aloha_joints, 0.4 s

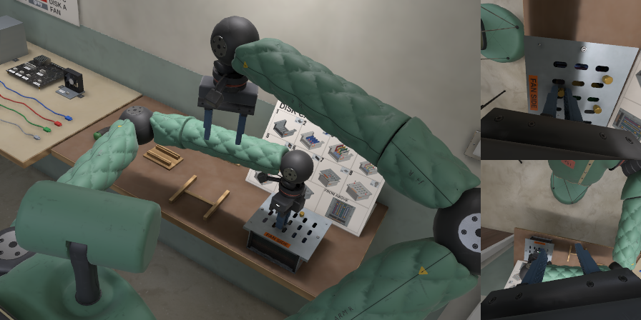R joints 150 31 -96 112 -34 95 -128, 430 -4 482, 0 0 -100, -47 88 0, 54. L joints 93 20 -82 106 95 -98 -8, 667 -94 96, 0 0 -100, 100 -8 0, 13. Torso joints 505. Base. Camera -243 -410 1034, 70 37 -61, 55 -82 13
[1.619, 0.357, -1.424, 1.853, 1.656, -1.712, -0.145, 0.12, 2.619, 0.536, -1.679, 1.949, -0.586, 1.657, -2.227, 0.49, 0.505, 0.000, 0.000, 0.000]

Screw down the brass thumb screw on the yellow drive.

[1.600, 0.353, -1.401, 1.853, 1.645, -1.737, -1.008, 0.08, 2.619, 0.535, -1.679, 1.948, -0.586, 1.659, -2.228, 0.49, 0.504, 0.000, 0.000, 0.000]
